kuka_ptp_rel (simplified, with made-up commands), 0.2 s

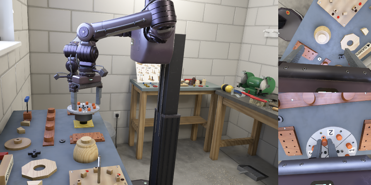R joints 84 8 -108 78 -70 -2 -20, 474 1 146, -1 -1 -100, 1 -100 1, 16. L joints 120 68 -133 105 -73 6 67, 439 382 252, 0 0 -100, 84 54 0, 110. Torso joints 917. Base. Camera 538 1333 552, -31 -92 -25, -95 30 7

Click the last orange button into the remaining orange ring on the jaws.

R: PTP_REL {A1 -0.76, A2 -1.03, A3 -0.43, A4 -1.45, A5 0.61, A6 -0.17, A7 -0.31}
R: GRIP(0.0)
